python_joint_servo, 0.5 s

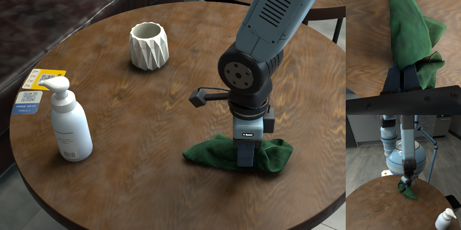R joints -100 51 -4 110 10 20 152, 93 596 658, 0 0 -100, 90 43 0, 10. Camera -495 353 1360, 60 41 -68, 52 -85 -6
arm.servo_j([-1.740, 0.882, -0.073, 1.917, 0.167, 0.351, 2.657])
arm.gripper.move(0.010)

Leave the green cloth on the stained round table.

arm.servo_j([-1.739, 0.883, -0.072, 1.917, 0.167, 0.351, 2.657])
arm.gripper.move(0.061)
